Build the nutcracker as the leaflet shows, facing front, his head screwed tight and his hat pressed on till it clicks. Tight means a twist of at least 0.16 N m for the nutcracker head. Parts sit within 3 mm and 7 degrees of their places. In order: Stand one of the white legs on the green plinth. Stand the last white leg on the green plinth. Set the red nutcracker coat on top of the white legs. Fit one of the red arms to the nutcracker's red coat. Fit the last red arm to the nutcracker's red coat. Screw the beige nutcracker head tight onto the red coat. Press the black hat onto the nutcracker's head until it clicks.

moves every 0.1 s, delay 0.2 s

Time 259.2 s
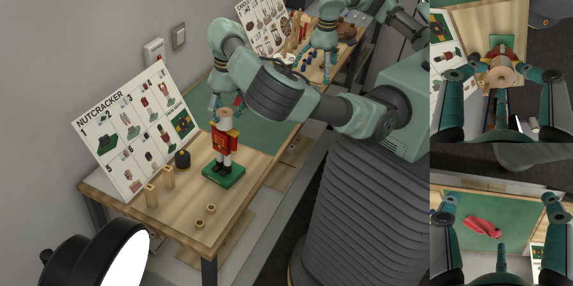C542 R589676541500600499419500441142t500418647i571541647m429541647e643634584 L506670472500600500600500505058t500537646i532482647m468482646e527609405

L502498500500420500500
L502498500500420500500
L502499500500420500500
L502498499500420500500e497504501
L502498499500420501500
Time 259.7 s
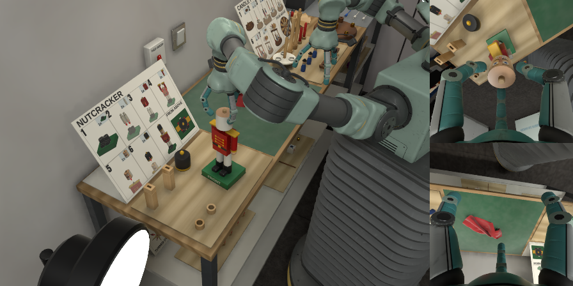C542 R589676541500600499419500441142t500418647i571541647m429541647e643634584 L505670472500600500543500590060t500538646i533481647m467481646e527609405

L502498499500420501500
L502498500500420501500
L502498500501420500500e497504502
L502498500501420500500
L501499500500420500500
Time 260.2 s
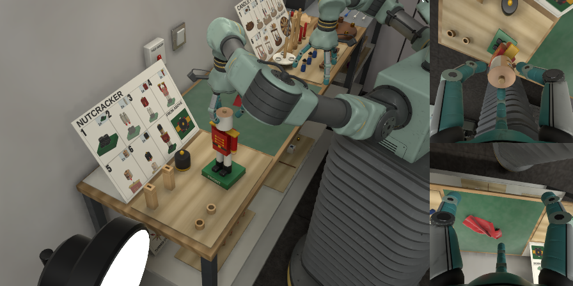C542 R589676541500600499419500441142t500418647i571541647m429541647e643634584 L506670472500600500441500581060t500538646i533481647m467481646e527610405

L501499499500420500500e496504502
L502498500500420500500
L502498500500420500500
L502498500500420500500e496505502
L502499499500420500500
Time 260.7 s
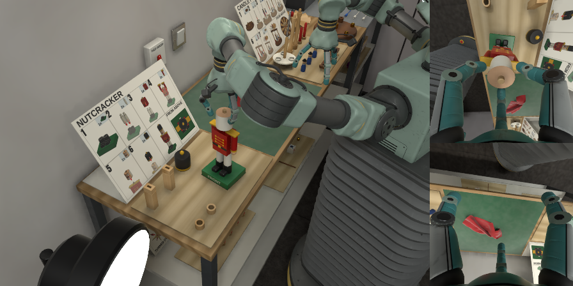C542 R589676541500600499419500441142t500418647i571541647m429541647e643634584 L505670472500600500401500486060t500538646i533481647m467481646e526612404

L502499499500420500500
L502499499500420500500
L501498500500420501500e496505502
L501498500500422501500
L502498500500430500500
